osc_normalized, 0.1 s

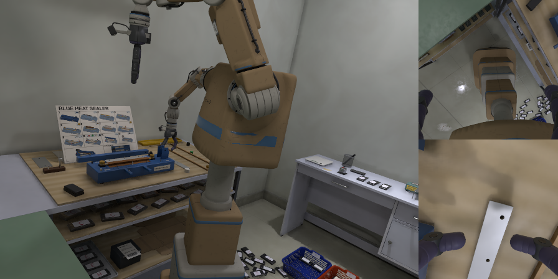R 143 -649 58, 0 0 -100, -68 -73 0, 46, tips 0 -32 130, 0 31 130. L 342 60 524, 0 0 -100, 0 -100 0, 126, tips 0 75 146, 0 -74 147. Base. Camera 307 991 600, -23 -94 -25, -97 19 15

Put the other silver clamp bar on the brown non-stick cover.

[0.004, 0.000, 0.000, 0.000, 0.000, 0.000, 0.28, 0.000, 0.000, 0.000, 0.000, 0.000, 0.000, 0.005, 0.000, -0.001, 0.000, 0.000, 0.000, -1.00, 0.000, 0.000, 0.000, 0.000, 0.000, 0.000, 0.112, 0.091, -0.066]
